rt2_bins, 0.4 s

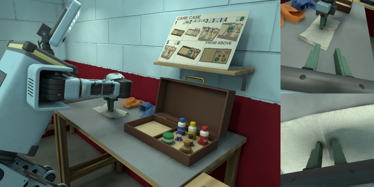R 524 10 14, 0 1 -100, -2 -100 -1, 22. L 445 249 115, 20 -91 -37, -98 -21 -2, 31. Base. Camera -225 -1090 477, 66 71 -25, 74 -68 3

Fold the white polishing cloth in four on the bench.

0 128 125 128 128 127 128 180 128 128 128 128 128 128 183 128 128 128
